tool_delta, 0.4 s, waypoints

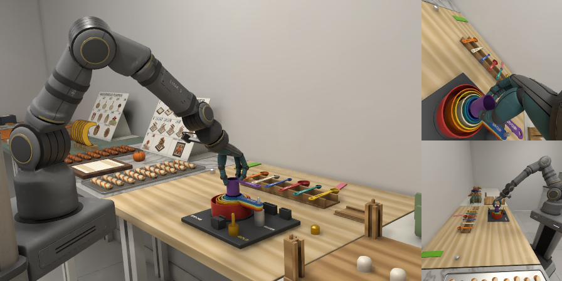R 40 327 1133, 2 100 0, 80 -1 60, 29, tips 12 17 104, 18 58 106, 4 59 105. Base. Camera 444, -1 19 98, 100 6 0

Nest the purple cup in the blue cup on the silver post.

R498501517500500502485t501513497i499491497m499496498
